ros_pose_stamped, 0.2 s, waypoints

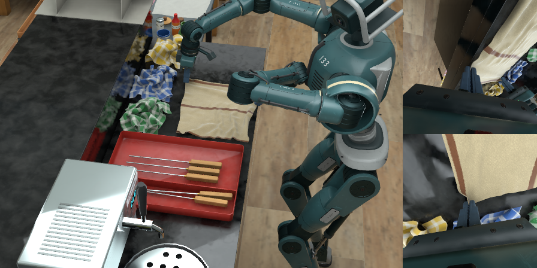R 586 -136 21, 9 0 -100, 0 100 0, 2. L 311 -49 15, 59 -17 -79, 80 21 56, 2. Base. Camera 290 1626 1359, 10 -74 -67, -99 -14 1
right_pose: {position: {x: 0.5862, y: -0.1363, z: 0.0208}, orientation: {x: 0.002, y: 0.999, z: 0.000, w: 0.047}}
right_gripper: {position: 0.0019}
left_pose: {position: {x: 0.3112, y: -0.0487, z: 0.0153}, orientation: {x: 0.614, y: 0.720, z: 0.136, w: 0.295}}
left_gripper: {position: 0.0018}
base: {forward: 0.0000, left: 0.0000, turn_left: 0.000}

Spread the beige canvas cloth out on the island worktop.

right_pose: {position: {x: 0.5872, y: -0.1363, z: 0.0201}, orientation: {x: 0.003, y: 0.999, z: 0.000, w: 0.047}}
right_gripper: {position: 0.0037}
left_pose: {position: {x: 0.3197, y: -0.0492, z: 0.0133}, orientation: {x: 0.613, y: 0.720, z: 0.138, w: 0.295}}
left_gripper: {position: 0.0028}
base: {forward: 0.0001, left: 0.0000, turn_left: 0.000}
